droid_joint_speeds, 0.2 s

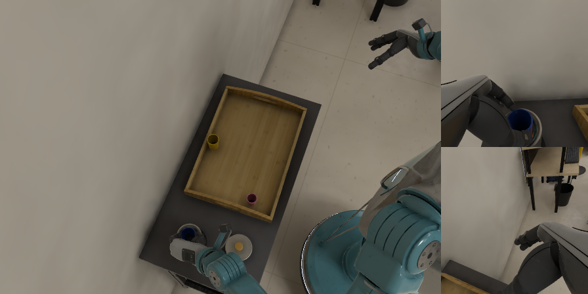R joints 8 18 -13 143 10 -101 105, 411 -169 278, 43 66 -62, 52 -74 -42, 96, tips 15 -12 123, 21 106 124, 4 106 125. L joints -29 45 14 102 -155 32 -103, 378 499 95, 43 -33 -84, -61 -80 0, 22, tips 15 -21 124, 15 -71 126, 6 -45 64. Torso joints 405. Base. Camera 91 559 1284, 34 -22 -92, -62 -78 -4

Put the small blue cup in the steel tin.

[0.00, 0.00, 0.00, 0.00, 0.00, 0.00, 0.00, 0.00, 0.000, 0.000, 0.000, 0.000, 0.000, 0.000, 0.000, 0.000, 0.000, -0.01, -0.01, 0.00, 0.00, -0.01, -0.01, 0.00, 0.92, -0.002, 0.026, 0.007, -0.004, -0.030, 0.006, 0.000, 0.000, -0.005, 0.000, 0.000, 0.000, 0.00]
